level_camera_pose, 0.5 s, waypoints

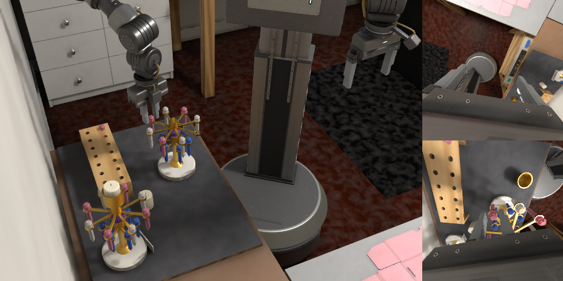R -184 913 1117, 0 100 0, 74 0 67, 27. L 381 673 981, 0 100 0, -88 0 -47, 110. Base. Camera 1116, 0 67 74, 100 0 0
R454728529500600500574500567027 L595668495500600500412500453110 B500500500

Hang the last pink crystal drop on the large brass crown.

R444727539500600500574500567030
